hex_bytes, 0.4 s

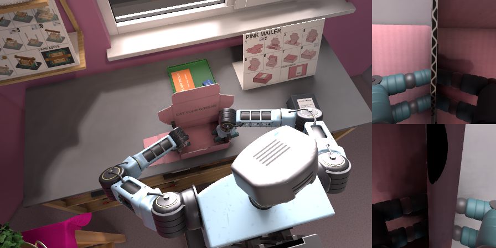R 181 1176 471, 6 100 2, 96 -6 26, 3, tips 19 -10 105, 19 9 104, -19 9 104, -19 -10 104. L -53 1177 436, -6 97 23, 97 0 26, 0, tips 19 5 107, 19 -7 105, -19 -7 107, -19 6 107. Base. Camera 1956, -1 91 42, 100 1 0

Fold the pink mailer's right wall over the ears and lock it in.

7F97F884D800800800FFF8008008008008288278008288278007E68257FD8017FC800800800FFF800800800800800800800800800800800800800800800
